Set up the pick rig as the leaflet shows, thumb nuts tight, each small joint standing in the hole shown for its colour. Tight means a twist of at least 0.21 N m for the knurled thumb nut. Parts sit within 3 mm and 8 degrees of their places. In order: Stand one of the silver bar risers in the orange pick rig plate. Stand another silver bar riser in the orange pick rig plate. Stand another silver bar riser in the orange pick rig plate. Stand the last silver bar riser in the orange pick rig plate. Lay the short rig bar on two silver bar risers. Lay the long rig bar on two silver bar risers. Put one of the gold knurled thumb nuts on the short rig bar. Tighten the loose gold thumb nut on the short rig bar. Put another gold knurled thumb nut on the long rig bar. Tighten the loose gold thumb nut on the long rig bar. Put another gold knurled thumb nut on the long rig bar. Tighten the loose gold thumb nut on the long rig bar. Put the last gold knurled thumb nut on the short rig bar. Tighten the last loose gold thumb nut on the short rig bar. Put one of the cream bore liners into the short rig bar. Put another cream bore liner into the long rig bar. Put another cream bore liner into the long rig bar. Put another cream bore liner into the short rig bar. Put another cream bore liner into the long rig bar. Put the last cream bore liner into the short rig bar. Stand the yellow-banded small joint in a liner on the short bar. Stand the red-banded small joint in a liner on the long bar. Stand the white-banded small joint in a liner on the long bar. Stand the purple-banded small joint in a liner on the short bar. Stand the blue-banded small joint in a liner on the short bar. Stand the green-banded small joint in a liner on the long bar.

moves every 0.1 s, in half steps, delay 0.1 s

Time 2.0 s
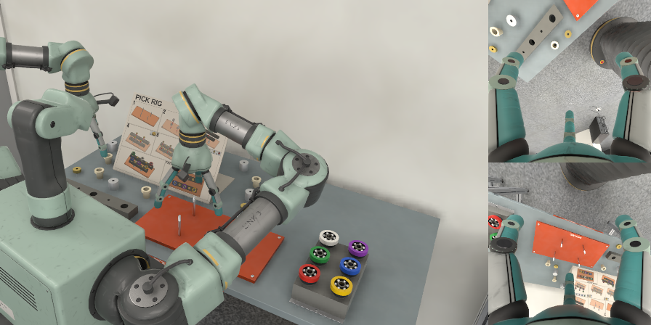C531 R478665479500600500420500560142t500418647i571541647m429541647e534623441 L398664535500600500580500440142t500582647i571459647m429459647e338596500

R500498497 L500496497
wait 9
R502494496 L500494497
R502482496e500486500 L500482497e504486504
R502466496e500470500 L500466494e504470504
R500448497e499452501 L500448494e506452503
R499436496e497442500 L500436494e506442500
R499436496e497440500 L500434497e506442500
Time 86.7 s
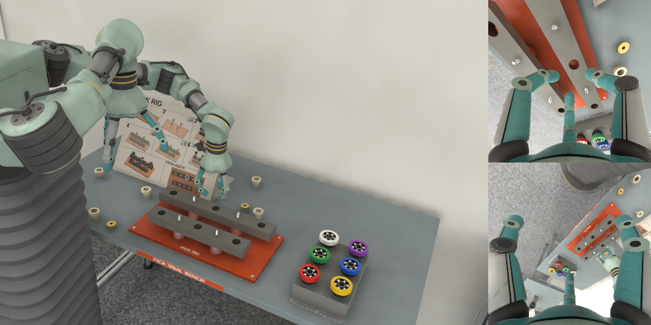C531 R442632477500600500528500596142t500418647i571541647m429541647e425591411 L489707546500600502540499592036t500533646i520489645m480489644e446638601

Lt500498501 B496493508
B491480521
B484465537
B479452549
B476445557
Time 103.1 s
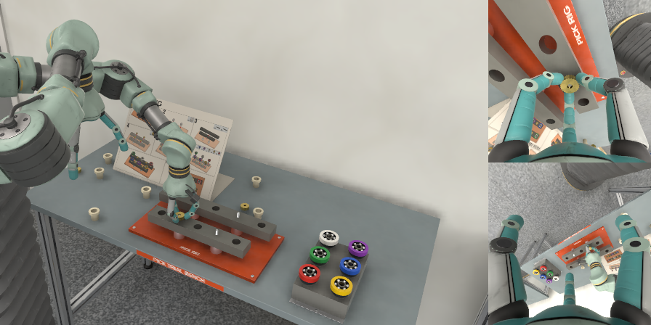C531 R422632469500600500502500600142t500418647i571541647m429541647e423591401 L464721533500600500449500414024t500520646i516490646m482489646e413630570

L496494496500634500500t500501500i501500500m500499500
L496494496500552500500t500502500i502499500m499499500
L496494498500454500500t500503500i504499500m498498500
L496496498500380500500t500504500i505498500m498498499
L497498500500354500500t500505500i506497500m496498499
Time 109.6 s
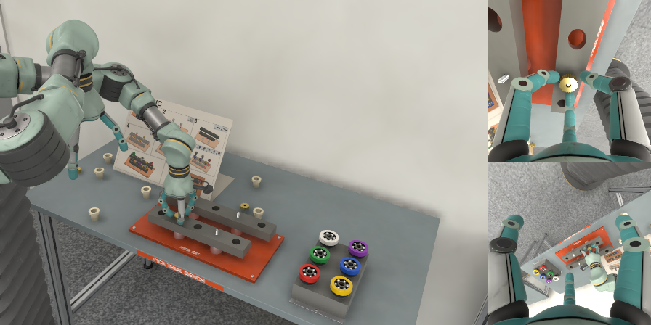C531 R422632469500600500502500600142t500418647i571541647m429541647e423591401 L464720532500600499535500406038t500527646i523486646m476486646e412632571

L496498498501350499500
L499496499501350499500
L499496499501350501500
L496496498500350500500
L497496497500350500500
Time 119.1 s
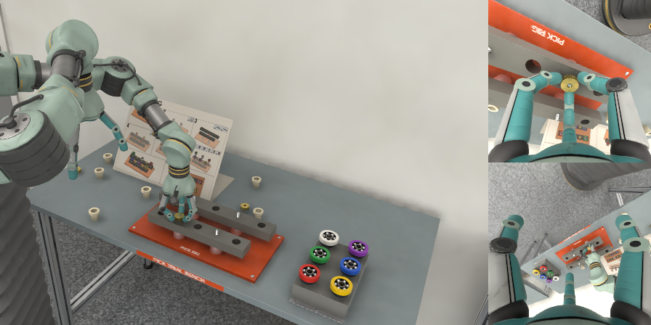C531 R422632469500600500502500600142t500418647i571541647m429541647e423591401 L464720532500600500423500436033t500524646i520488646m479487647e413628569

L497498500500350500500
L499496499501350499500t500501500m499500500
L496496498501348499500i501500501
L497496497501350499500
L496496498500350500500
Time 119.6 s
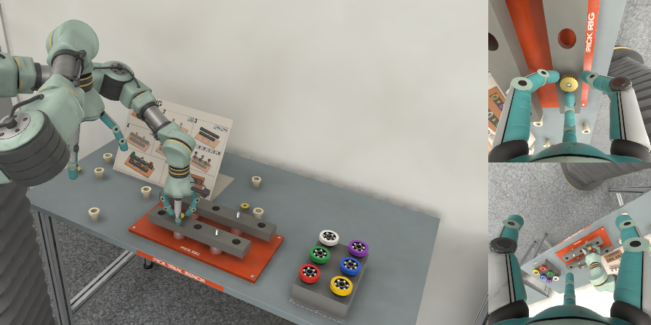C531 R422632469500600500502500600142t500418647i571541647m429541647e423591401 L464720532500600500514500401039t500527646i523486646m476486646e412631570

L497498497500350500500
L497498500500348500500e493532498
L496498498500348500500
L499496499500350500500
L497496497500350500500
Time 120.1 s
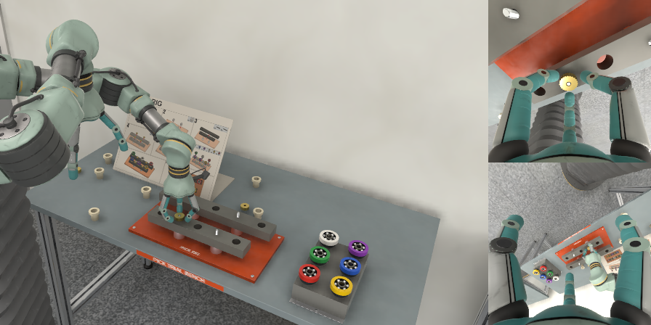C531 R422632469500600500502500600142t500418647i571541647m429541647e423591401 L464720532500600500598500481039t500528646i524486647m476486646e410638572

L497496497500350500500
L497496497500350500500
L497496500500350500500
L499498499501350501500
L499498499501350501500t500498500i498501499m502501500
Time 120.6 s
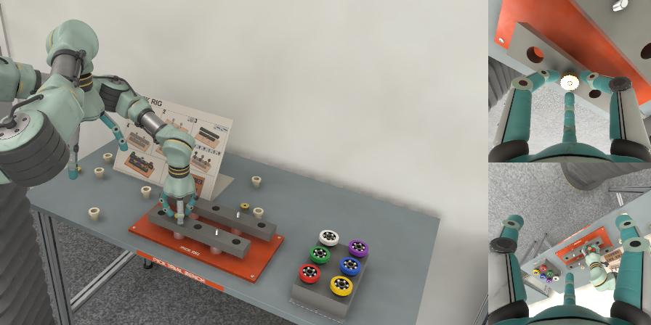C531 R422632469500600500502500600142t500418647i571541647m429541647e423591401 L464720532500600500560500580039t500528646i524486647m476486646e407643572

L497498497501350501500t500497499i494503498m504502499
L497496497501350499500t500498501i498501500m502501501
L497496497501350499500t500496499i494503498m505503498
L497496497500358500500t500501501i501499501m499500501
L496496498500400500500t500501500
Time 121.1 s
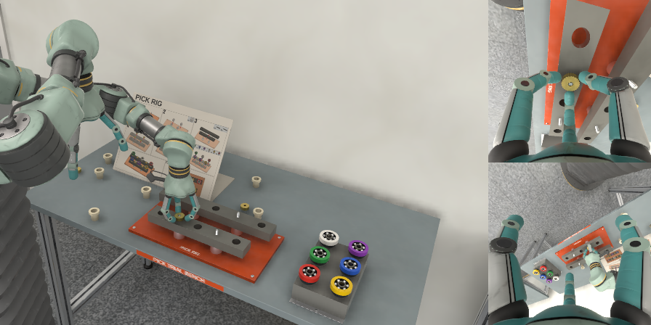C531 R422632469500600500502500600142t500418647i571541647m429541647e423591401 L464720532500600500454500589030t500524646i519489646m480488646e405649570

L496498498500448500500i503498501m498499501
hold
hold
L499496499
L499496499500506500500t500496500i497502500m503502500
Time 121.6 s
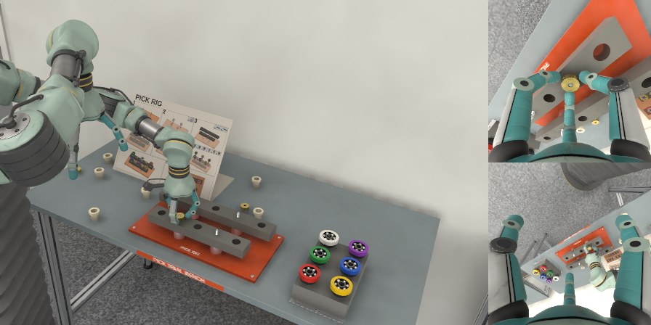C531 R422632469500600500502500600142t500418647i571541647m429541647e423591401 L464720532500600500427500568035t500526647i522487646m478487646e405651570

L499496499500538500500t500495500i496503500m504502500
L499496499500576500500t500495500m504502500
L500496500501606499500t500499500i496503500m504502500
L499498499500614500500t500495498i495503498m506503498
L499498499500606500500t500487494i485509491m516509491
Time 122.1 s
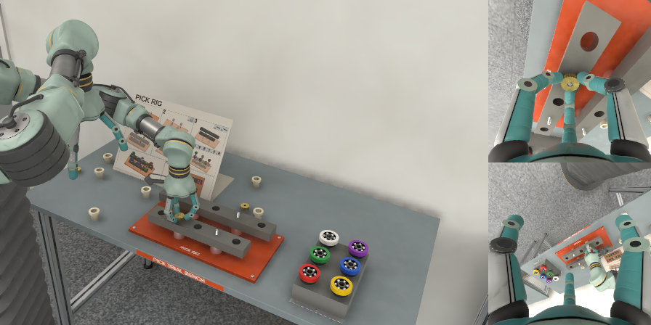C531 R422632469500600500502500600142t500418647i571541647m429541647e423591401 L464720532500600500471500596026t500522647i518489647m482490647e406648571

L499498499500594500500t500479489i476515484m524514484
L499496499500586500500t500484493i483511490m517510490
L499494499500582500500t500486493m516509491
L499494499500582500500t500484493i481512489m518510490
L499494499499582499500t500485493i482512489m517510490
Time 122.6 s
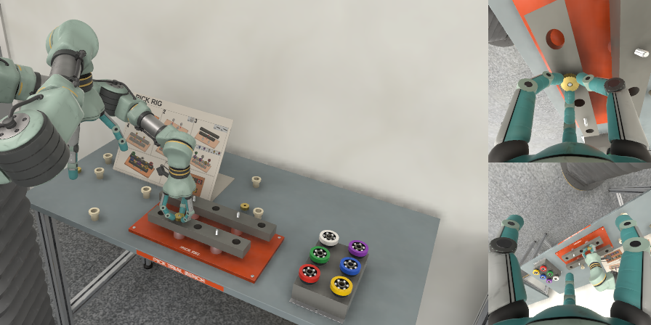C531 R422632469500600500502500600142t500418647i571541647m429541647e423591401 L464721532499600500537500593023t500520646i517490646m484490645e408644571

L499494499499582499500t500483492i479514487m520512488
L499494499499582499500t500484492i481513488m518511489
L499494499501582499500t500483492i480514487m520512488
L499494499501582499500t500481490i477515485m522513486
L499494499500582500500t500478489i475517482m525514483
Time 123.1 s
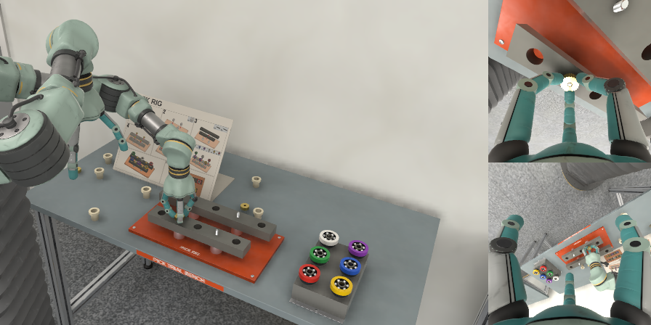C531 R422632469500600500502500600142t500418647i571541647m429541647e423591401 L464721532500600500584500554023t500520646i517490646m484490645e409641571

L499494499500582500500
L499494499500582500500t500479489
L500494497500582500500t500482491i478516485m522513486
L499494496500582500500t500481490i477517484m524513485
L499494496500582500500t500480490i476518483m525514484
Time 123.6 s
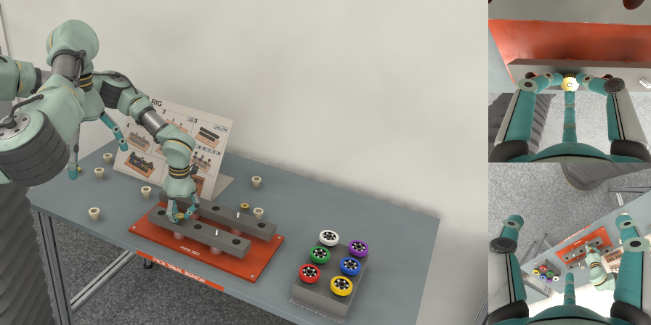C531 R422632469500600500502500600142t500418647i571541647m429541647e423591401 L464721533500600500600500496023t500520646i516489646m483491645e410638571

L499494496499582499500m525513484
L499494496499580499500i477519483
L499494496499564499500
L499494496500548500500i480521484m527510484
L497494497500534500500
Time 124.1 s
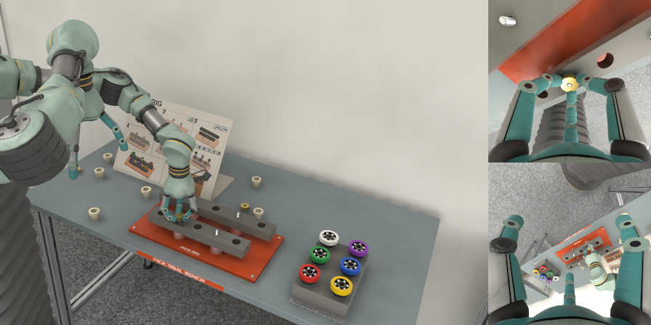C531 R422632469500600500502500600142t500418647i571541647m429541647e423591401 L464721533500600500585500447023t500519646i514486645m481494645e411635571

L499494499500530500500t500481490i482525483m528506484
L499494499500528500500
L500494497500528500500i484527484m528504485
L500494497501528499500
L500494497501528499500i485528484m528503486
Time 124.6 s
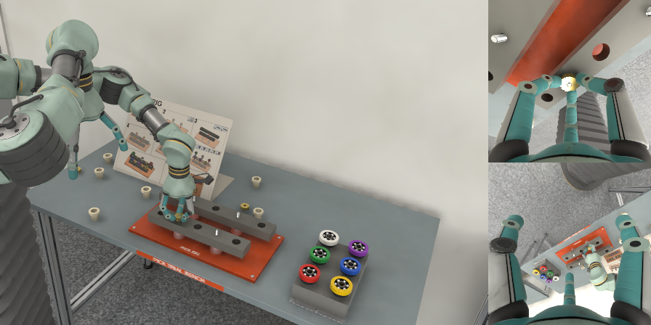C531 R422632469500600500502500600142t500418647i571541647m429541647e423591401 L464721533500600500572500431023t500519646i513485645m482493645e411634571

L500494497501528499500
L497496497500494500500
Li486529483m525505486
hold
L499496499
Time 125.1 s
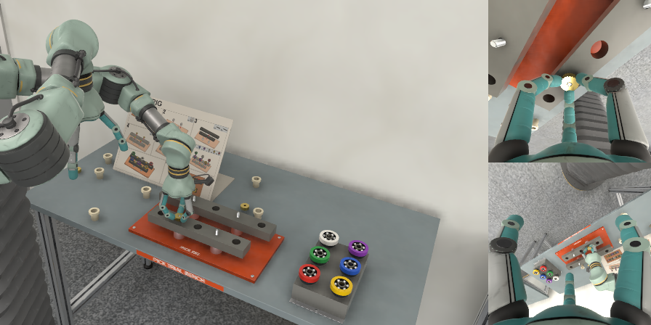C531 R422632469500600500502500600142t500418647i571541647m429541647e423591401 L464721532500600500571500430022t500520646i515487645m485490645e411634571

Li485529483m523506487
Lt500487494i489520490m515505493
Lt500497499i497505499m504501499
L500494497t500501500i501499500m499500500
Lt500502500i502499500m498499500
L499490499t500503500i504499500m498498500
L497470500t500504500i504500500m498498500
L488450505500494500500t500505500i505499500m496498499
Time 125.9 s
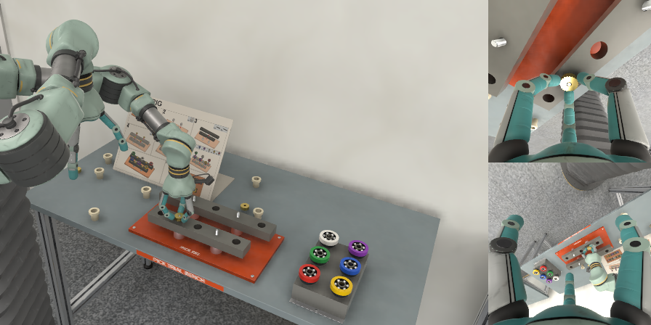C531 R422632469500600500502500600142t500418647i571541647m429541647e423591401 L464720532500600500571500429029t500523646i517484646m482488646e411634571

L463440525500474500500t500504500i506500500m495498500
L434446549500452500500t500503500m495498500
L410462571500432500500t500502500i504501500m496499501
L397476580500422500500m497499501
L392488584499418501500
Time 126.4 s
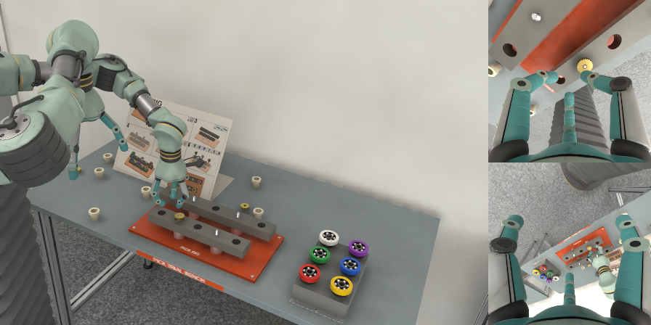C531 R422632469500600500502500600142t500418647i571541647m429541647e423591401 L453710541501600500588499452041t500528646i524485646m476486646e399628586

L391496585500416503500
L392498584500416503500
L394502582501416501500
L394502582500418500500
L392504584500418500500
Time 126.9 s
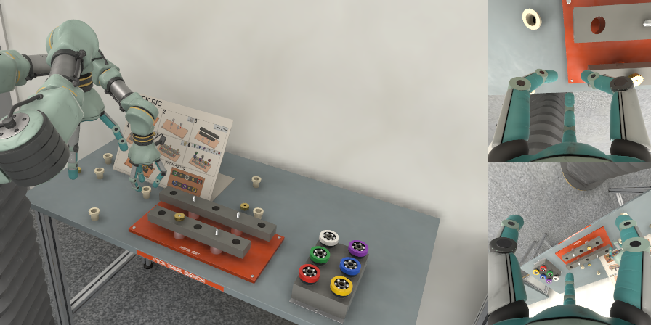C531 R422632469500600500502500600142t500418647i571541647m429541647e423591401 L433709558500600500600500507042t500529646i525485646m475485646e381627600

L392504584500418500500
L394506585501416501500
L395506584501418501500
L394508585500418500500
L392508584500418500500
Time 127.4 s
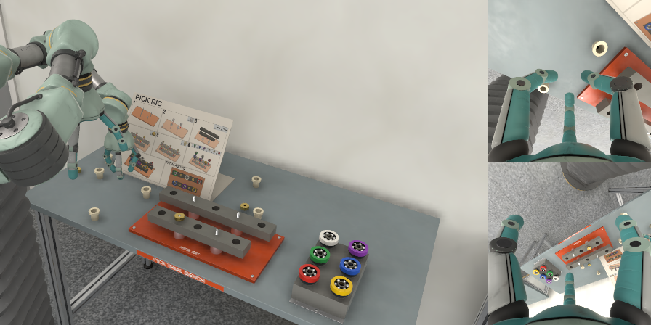C531 R422632469500600500502500600142t500418647i571541647m429541647e423591401 L410711577500600500577500564042t500529646i525485646m475485646e355622610

L392508584500418500500
L393506581500418500500
L394506582500420500500e414456500
L392508584500420500500e417464494
L394512585500420500500
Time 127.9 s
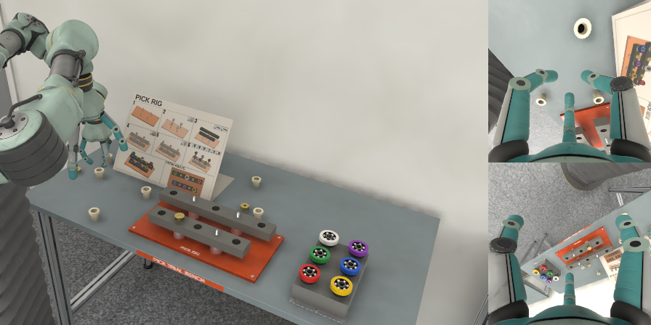C531 R422632469500600500502500600142t500418647i571541647m429541647e423591401 L385714597500600500520500598042t500529646i525485646m475485646e329610612

L397518585500420500500
L402526583500424500500
L411542575500434500500
L426556561500448500500
L454562536500470500500
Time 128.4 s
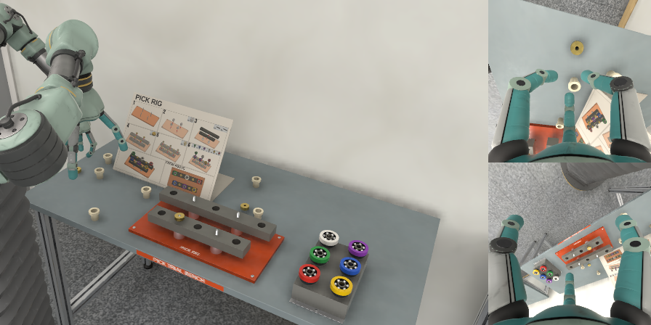C531 R422632469500600500502500600142t500418647i571541647m429541647e423591401 L365719613500600500469501595042t500529646i525485646m475485646e319606611

L479554516
L496532501
hold
hold
hold
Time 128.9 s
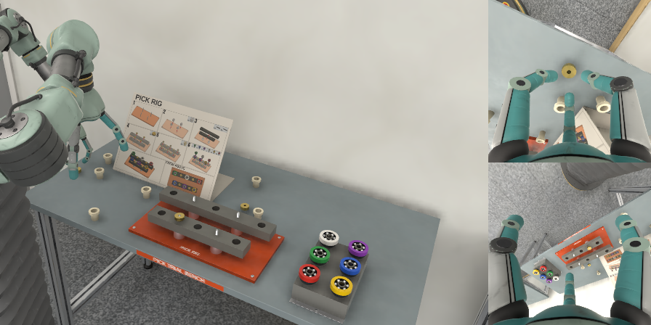C531 R422632469500600500502500600142t500418647i571541647m429541647e423591401 L360729618500600499457501590042t500529646i525485646m475485646e323610611

hold
hold
hold
hold
hold
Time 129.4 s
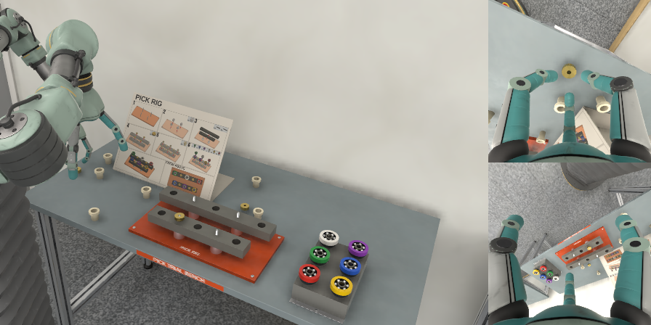C531 R422632469500600500502500600142t500418647i571541647m429541647e423591401 L360729618500600499457501590042t500529646i525485646m475485646e323610611

hold
L499498496
hold
hold
L499498499
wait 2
L497510497
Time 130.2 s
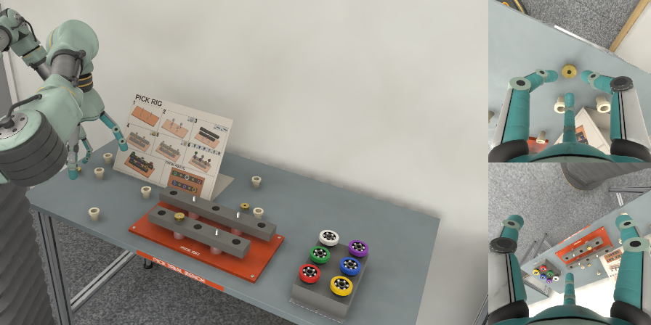C531 R422632469500600500502500600142t500418647i571541647m429541647e423591401 L360729618500600499457501590042t500529646i525485646m475485646e323610612

L494526497
L494540497501500501500
L494542497t500497500i498502500m503502500
L497538497t500489500i491506500m510506500
L497530497
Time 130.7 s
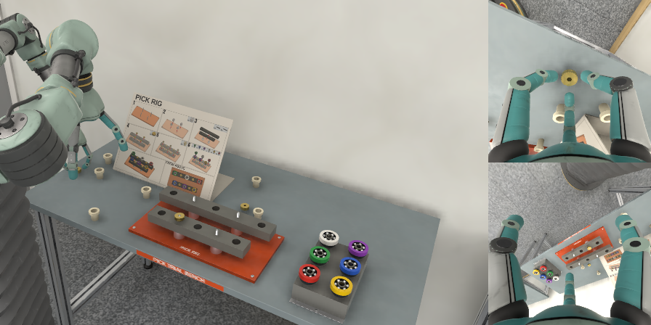C531 R422632469500600500502500600142t500418647i571541647m429541647e423591401 L359737618499600500457500590036t500525646i523486646m477487647e330614612

L497518497t500498499i497502499m504502498
L497506497501500499500t500496498i493504497m508505496
Lt500492496i488507494m512507494
Lt500492497i490506496m510506496
Lm509505496
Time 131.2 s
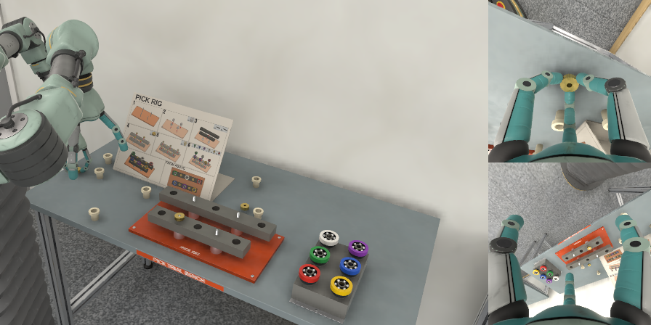C531 R422632469500600500502500600142t500418647i571541647m429541647e423591401 L359740618500600500457500590024t500520645i518490645m483490646e332615612

L499494499
L499476499
L503456494t500493497i490505495m510505495
L522434483500498500500
L548424470t500492497i489506495m510506495
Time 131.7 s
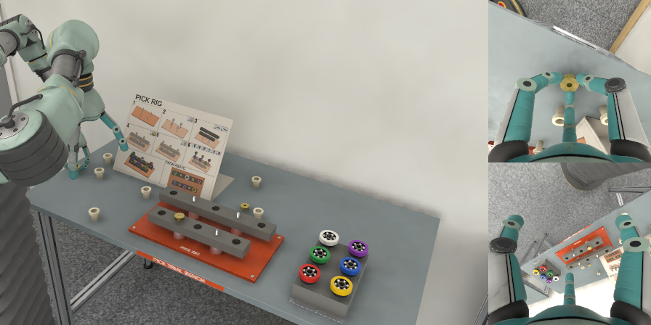C531 R422632469500600500502500600142t500418647i571541647m429541647e423591401 L360735618500600500457500590024t500520645i518490645m483490645e330614612

L576428456500498500500
L595438447500496500500
L605450443
L611454440500496500500
L611458440500496500500
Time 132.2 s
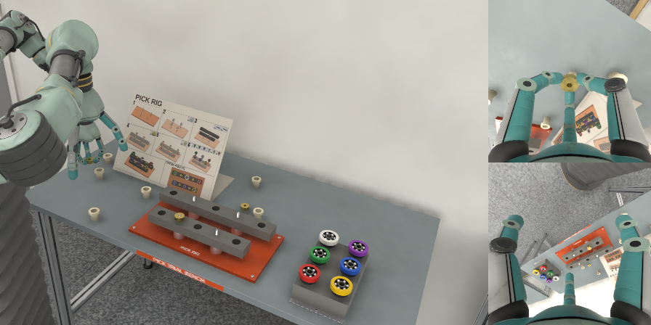C531 R422632469500600500502500600142t500418647i571541647m429541647e423591401 L378722608500600500454500589024t500520645i518490645m483490645e328611612

L609460439
L608464437500494500500
L611466438
L611466438500494500500
L612468439
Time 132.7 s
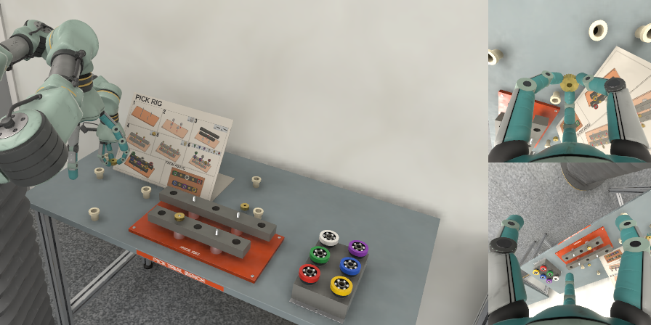C531 R422632469500600500502500600142t500418647i571541647m429541647e423591401 L404714594499600500451499587024t500520645i518490645m483490645e347619612

L611468438500496500500
L611470438501496499500
L612468436501494499500e608520467
L612468436501494499500e608514462
L611468438500494500500e610510455
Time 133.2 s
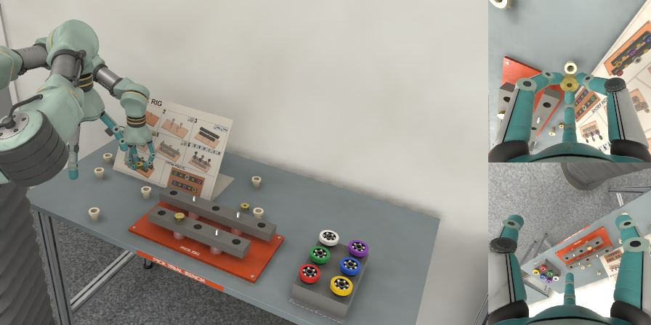C531 R422632469500600500502500600142t500418647i571541647m429541647e423591401 L429708581500600501448499585024t500520645i518490645m483490645e368624607

L611470438500494500500e609510447
L611472438499492499500
L612472436500490497500
L611474438501482499500
L611480438501472499500
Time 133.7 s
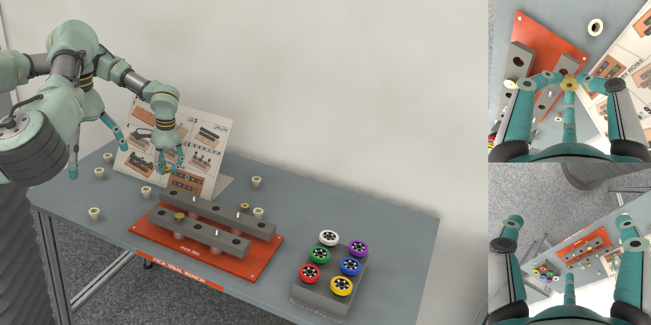C531 R422632469500600500502500600142t500418647i571541647m429541647e423591401 L454703568500600500442500581024t500520645i518490645m483490645e391626594

L605494440501452499500
L595512444501438499500
L566528459501446499500
L535538476501466499500
L509530492
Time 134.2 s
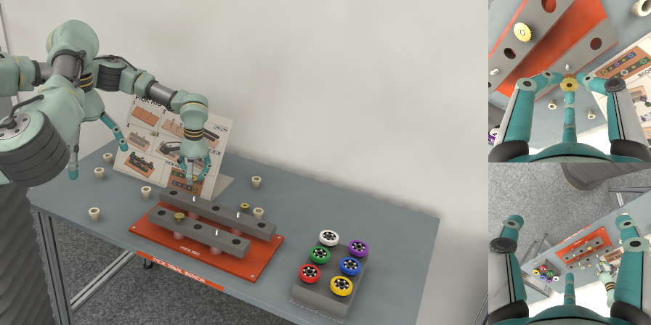C531 R422632469500600500502500600142t500418647i571541647m429541647e423591401 L473706558499600501417499556024t500520645i518490645m483490645e407630578

L499514496499496499500
hold
hold
hold
hold
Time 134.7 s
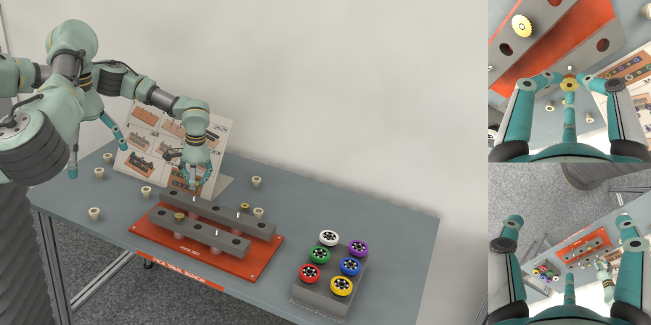C531 R422632469500600500502500600142t500418647i571541647m429541647e423591401 L473708558500600500416500555024t500520645i518490645m483490645e407632577

hold
Li489507495m509507496
hold
hold
hold
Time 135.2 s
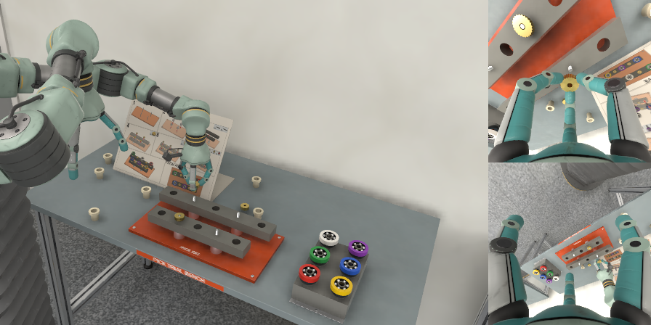C531 R422632469500600500502500600142t500418647i571541647m429541647e423591401 L473708558500600500416500555024t500520646i518490645m482491646e407632577

hold
L496494498t500491496m510506495
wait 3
L496506498500490500500
L496516498500480500500
L494528500500474500500
L496530498500476500500
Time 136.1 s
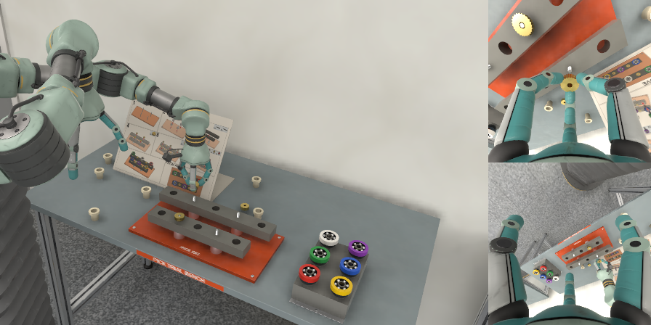C531 R422632469500600500502500600142t500418647i571541647m429541647e423591401 L473710558500600500413500549024t500520646i518490645m482491646e407634577

L496528498500482500500
L497522497
L496520498501496499500
L496518498
L496520498
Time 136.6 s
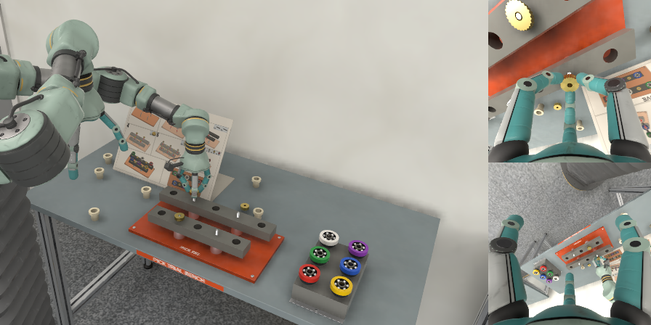C531 R422632469500600500502500600142t500418647i571541647m429541647e423591401 L473716558499600500408499540024t500520646i518490645m482491646e407637576

L496518498
L496512498
hold
L496498498
hold
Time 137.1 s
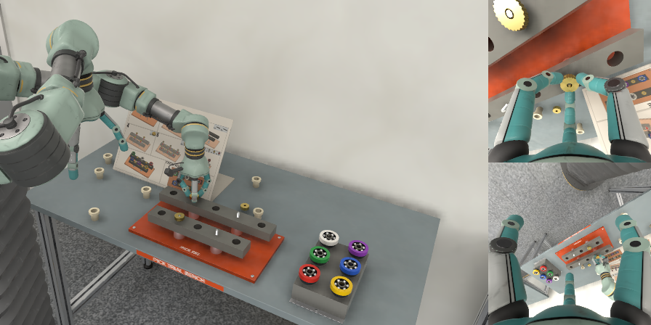C531 R422632469500600500502500600142t500418647i571541647m429541647e423591401 L473720558500600500408500540024t500520645i518490646m482491646e407639575

hold
L494498497500550500500t500489495i487509493m513507494
L494496497500600500500t500488495i486510492m514508493
L494496497500640500500
L496496496500650500500
L496496496500652500500m515508493
